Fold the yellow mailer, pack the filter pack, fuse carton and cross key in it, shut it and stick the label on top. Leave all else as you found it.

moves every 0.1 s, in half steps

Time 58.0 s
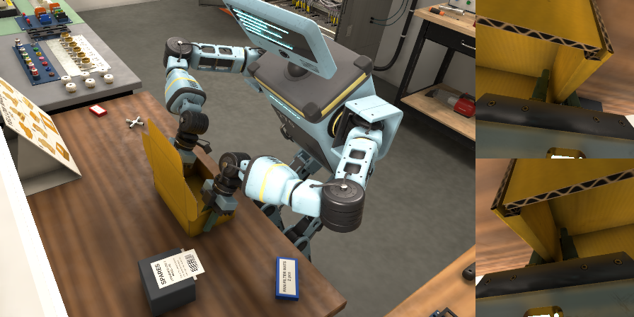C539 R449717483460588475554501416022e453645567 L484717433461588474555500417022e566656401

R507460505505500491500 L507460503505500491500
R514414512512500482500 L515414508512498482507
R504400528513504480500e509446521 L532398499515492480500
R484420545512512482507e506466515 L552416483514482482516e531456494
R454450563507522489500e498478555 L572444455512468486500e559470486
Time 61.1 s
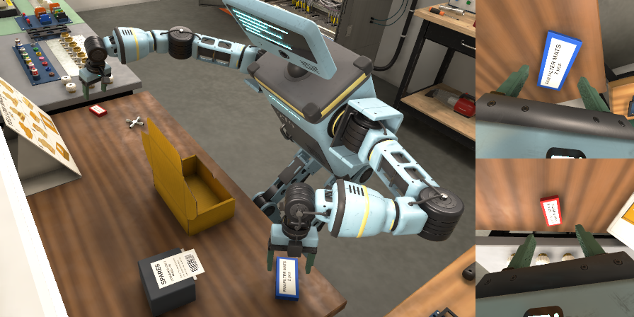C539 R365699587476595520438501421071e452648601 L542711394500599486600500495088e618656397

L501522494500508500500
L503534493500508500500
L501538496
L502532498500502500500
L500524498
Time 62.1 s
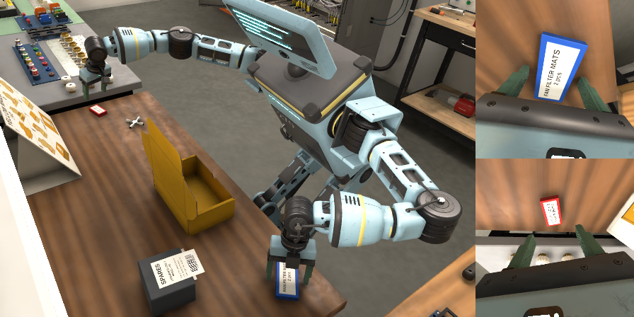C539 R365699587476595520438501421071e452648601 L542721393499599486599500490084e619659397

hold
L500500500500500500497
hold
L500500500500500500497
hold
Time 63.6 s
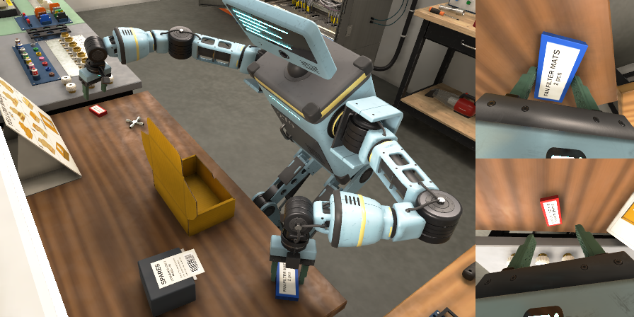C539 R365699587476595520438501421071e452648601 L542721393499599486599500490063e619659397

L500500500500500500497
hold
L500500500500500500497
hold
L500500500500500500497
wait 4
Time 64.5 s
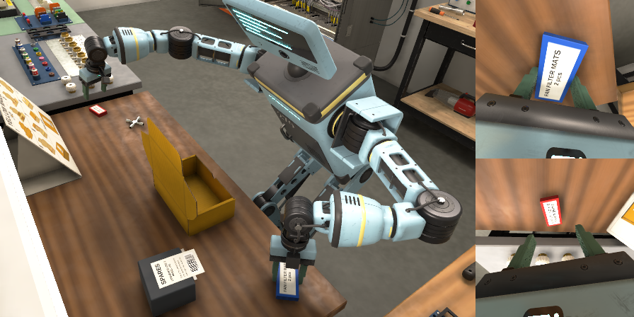C539 R365699587476595520438501421071e452648601 L542721393499599486599500490057e619659397

L500476500
L500448500500502500500
L496416503500514500500
L488400512502526500500
L465420535502532500500e465472495
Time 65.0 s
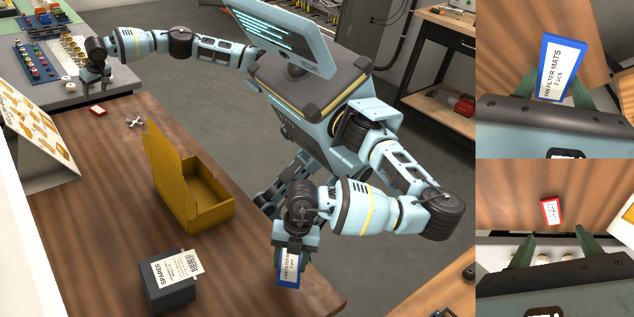C539 R365698587476595520438501421071e452648601 L541704394497599487598500480057e619656397

L438452559500534500500e438470491
L418478576500534500500e414472490
L411488585500532500500
L410490590500532500500
L410492590500532500500
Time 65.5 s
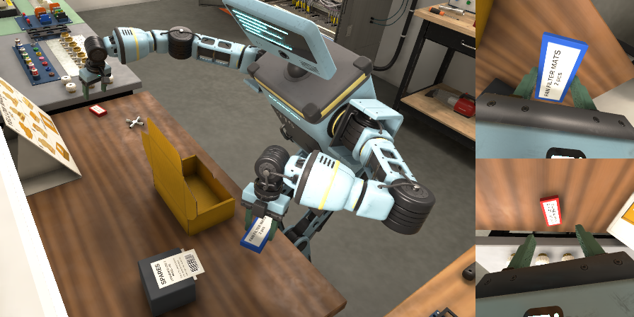C539 R365698587476595520438501421071e452648601 L520697414493599488587500451057e595649395

L408492590500532500500e387476518
L408492590500534500500
L410490590500534502500
L412492589502532502500
R500500500 L411492587502532500500e396488551
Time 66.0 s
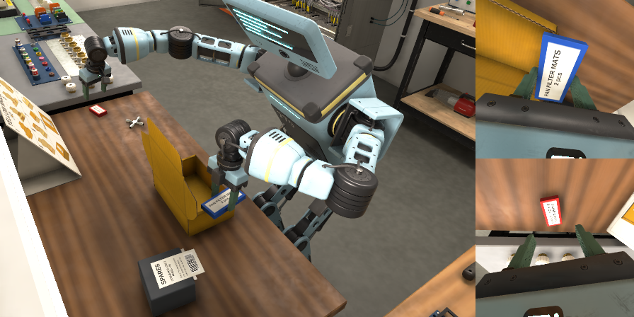C539 R365699587476595520438501421071e452648601 L495694438490599491568500426057e565645403

L416498581500530500500e409488553
L447516552500520502500
L479532521500508502500
L496526503
hold
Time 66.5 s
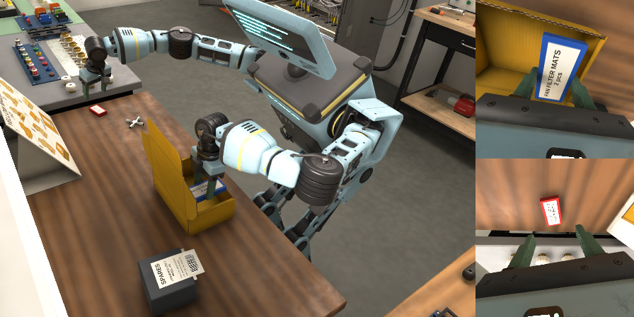C539 R365699587476595520438501421071e452648601 L483698450489599492556500417057e551645410

hold
hold
L498516498
L494536499500502500500
L490560499
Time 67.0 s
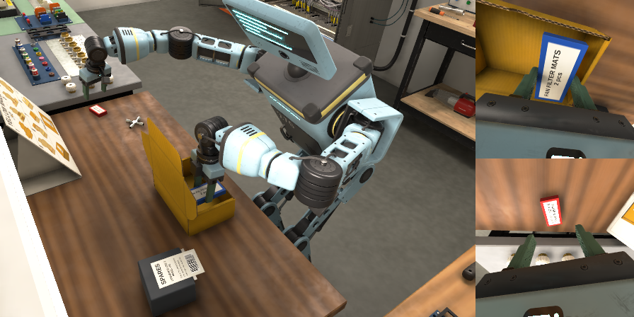C539 R365699587476595520438501421071e452648601 L482702450488599493555500417057e551648410

L488574498
L490572497
L492558497e492526503
L496538499e496512503
L498522500500502500510
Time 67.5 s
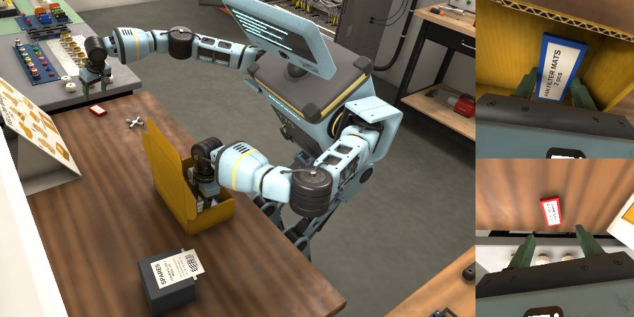C539 R365699587476595520438501421071e452648601 L480719449489599492555500417057e549656411

hold
L500504500
hold
hold
hold
R500522500 L502476502
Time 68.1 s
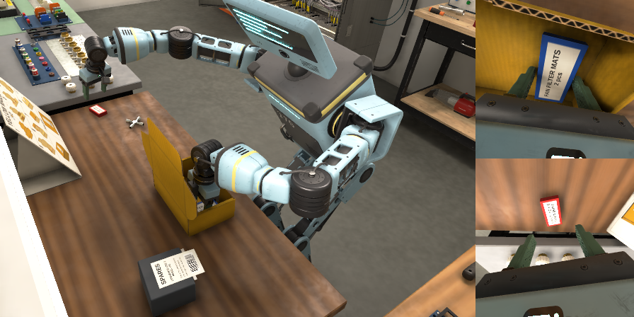C539 R365699587475595520438501421071e452648601 L480719449489599493554500416067e549656411

R500546500 L504446501
R500558502 L507414503
R500552500 L515394504e512446496
R502532500 L539408490502500498500e534450485
L565442471503500495500e556468470
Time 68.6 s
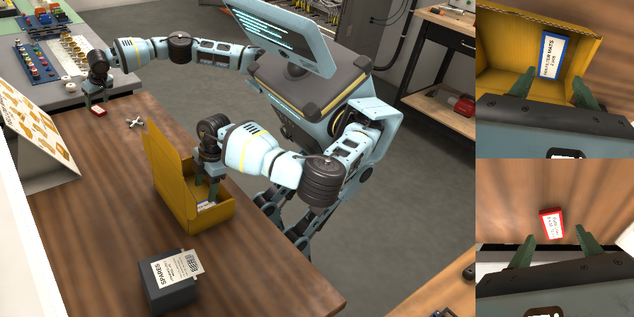C539 R365711587476595520438501421071e451653601 L484698449489599493554500416067e553645409

L590476453505502491500
L605494443507502489500
R500502500 L614508437507502489500
L613508440507502489500
L588506453505502489500
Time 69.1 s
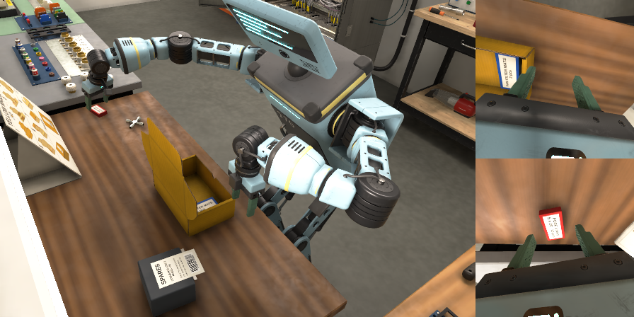C539 R365711587476595520438501421071e451653601 L514696434497600499553501415067e579647398

L560506467503502492500
L530504486
hold
hold
hold
hold
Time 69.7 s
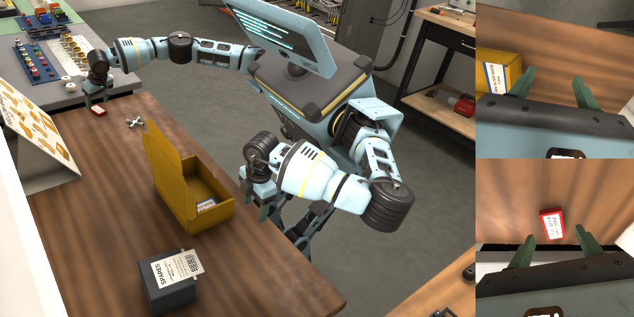C539 R365711587476595520438501421071e451653601 L520696431500600500552500415067e587649396

R495508505
R492520511
R490532512
R491538509500502500500
R495532505
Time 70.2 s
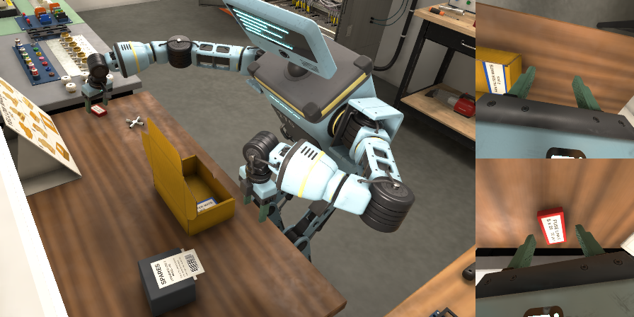C539 R363717589476595520438501422071e450657599 L520696431500600500552500415067e587649396

R498522502
R500512500
hold
hold
R500498500500500500497
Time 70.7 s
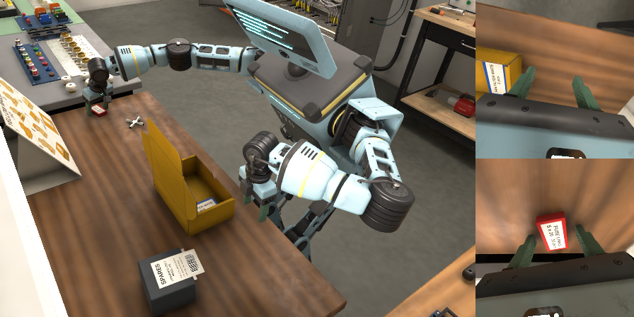C539 R363720590476595520438501422071e450659598 L520696431500600500552500415067e587649396

hold
R500500500500500500497
hold
R500500500500500500497
hold
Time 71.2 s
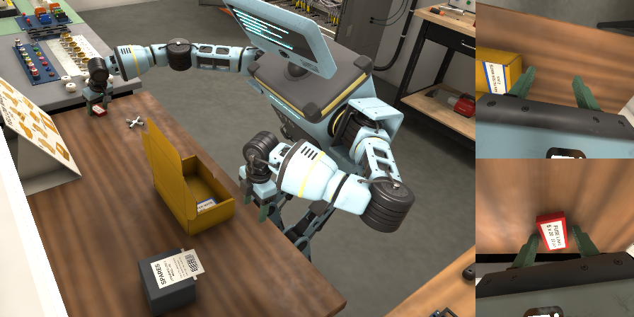C539 R363720590476595520438501422062e450659598 L520696431500600500552500415067e587649396

R500500500500500500497
hold
R500500500500500500497
hold
R500500500500500500497
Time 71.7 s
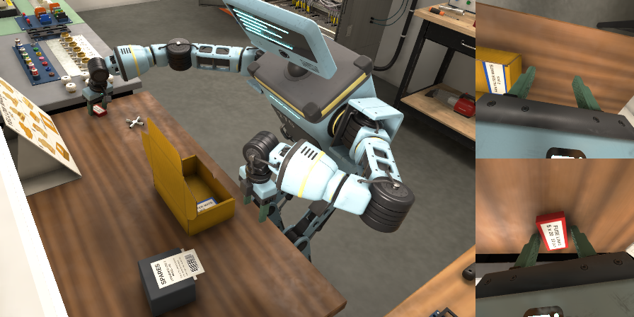C539 R363720590476595520438501422056e450659598 L520696431500600500552500415067e587649396

hold
R500500500500500500497
hold
R500500500500500500497
hold
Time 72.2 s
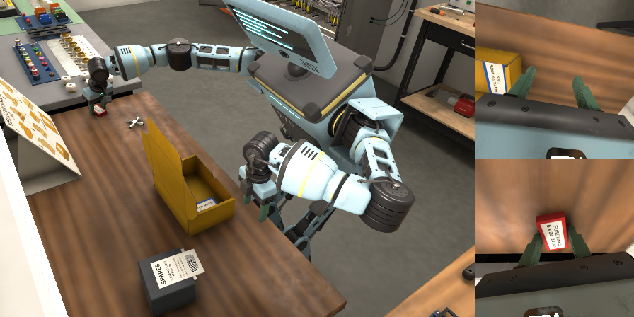C539 R363720590476595520438501422047e450659598 L520696431500600500552500415067e587649396

R500500500500500500497
hold
R500500500500500500497
hold
R500500500500500500497
hold
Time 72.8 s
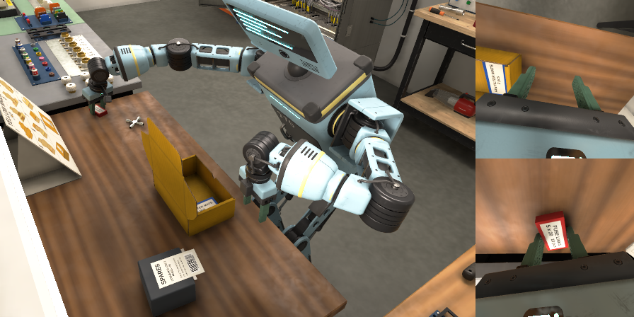C539 R363720590476595520438501422040e450659598 L520696431500600500552500415067e587649396

hold
hold
R500478500
R500450500500498500500e501468504
R501416496500488500500 Le502490502
R508400489500478500500
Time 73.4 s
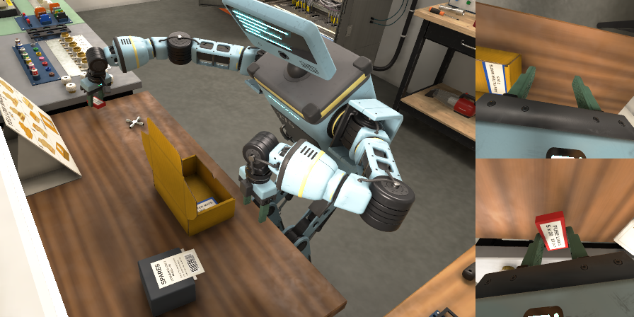C539 R363707589475595519443501418040e451653600 L520697431500600500552500415067e587648396

R528420470498474500500
R549452447500474500500 L500500500
R567478428500474500500e517474548
R578488412500474500500e513478535
R584494407500474500500e511482523
